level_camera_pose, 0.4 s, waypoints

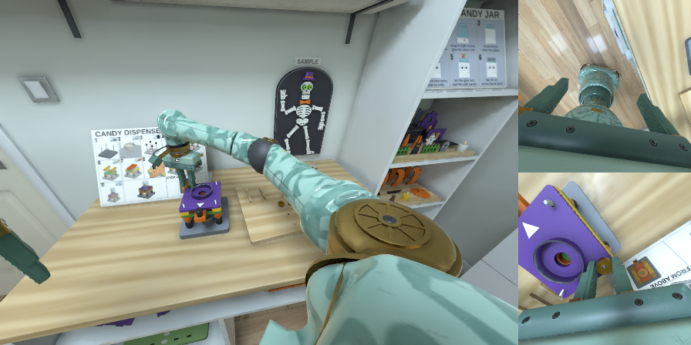R -250 357 501, 0 100 0, -97 0 24, 24. L -280 195 54, 0 100 0, 51 0 86, 110. Base. Head -60 32. Camera 480, 0 53 85, 100 0 0
R437589375500600500403500524024 L430549264500600500551500586110 B500500500 E500500

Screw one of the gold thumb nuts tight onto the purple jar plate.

R438589375500600500447500585015
